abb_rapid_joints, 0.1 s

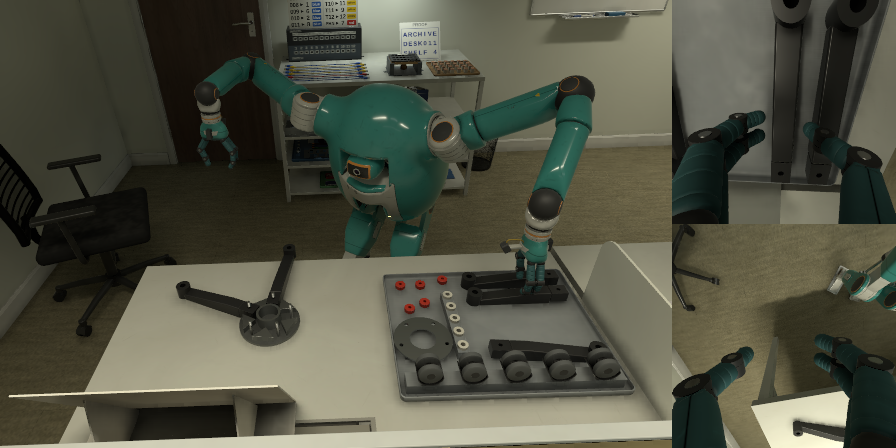R joints 115 138 -85 130 108 -88 -94, 284 -472 192, 1 0 -100, -35 94 0, 67, tips 0 -43 145, 12 41 147, -12 42 147. L joints 76 133 -85 123 -74 51 -145, 282 529 70, 1 0 -100, -86 -50 -1, 42, tips 0 30 146, 12 -28 147, -12 -29 147. Torso joints 376. Base. Camera 1280 563 872, -71 -42 -56, -49 87 -3
T_ROB_R: MoveAbsJ [114.6,138.1,-84.6,129.5,107.8,-87.8,-93.8], vmax, fine, tool0;
T_ROB_R: g_MoveTo 67.1;
T_ROB_R: Set_thumb [0.0,-42.7,145.4];
T_ROB_R: Set_index [11.5,41.4,146.9];
T_ROB_R: Set_middle [-11.5,41.5,146.6];
T_ROB_L: MoveAbsJ [76.1,133.2,-85.2,122.6,-73.9,50.8,-145.2], vmax, fine, tool0;
T_ROB_L: g_MoveTo 41.6;
T_ROB_L: Set_thumb [0.0,30.1,145.7];
T_ROB_L: Set_index [11.5,-28.3,146.9];
T_ROB_L: Set_middle [-11.5,-28.9,147.0];
Set_torso [375.8];
Set_base [0.0,0.0,0.0];

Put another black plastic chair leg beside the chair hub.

T_ROB_R: Set_thumb [0.0,-43.1,145.4];
T_ROB_R: Set_index [11.5,41.7,146.9];
T_ROB_R: Set_middle [-11.5,42.0,146.5];
T_ROB_L: MoveAbsJ [75.0,131.4,-86.1,122.3,-75.4,48.7,-143.6], vmax, fine, tool0;
T_ROB_L: g_MoveTo 41.8;
T_ROB_L: Set_thumb [0.0,29.8,145.9];
T_ROB_L: Set_index [11.5,-28.6,147.0];
T_ROB_L: Set_middle [-11.5,-28.4,147.0];
Set_base [0.1,-0.1,0.0];
